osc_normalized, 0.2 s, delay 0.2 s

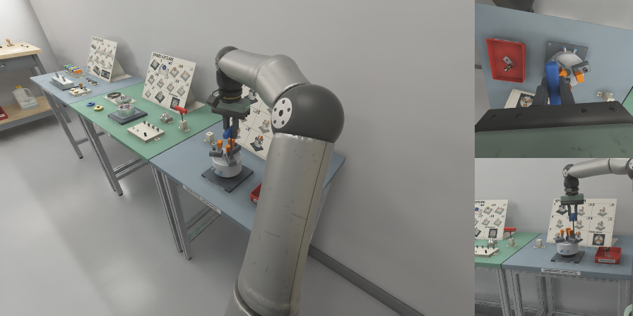R 412 -382 220, 0 0 -100, 97 25 0, 17. Camera -11 84 606, 51 -60 -61, -76 -65 0

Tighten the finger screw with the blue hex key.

[0.000, 0.000, 0.000, 0.000, -0.001, -0.303, 0.86]
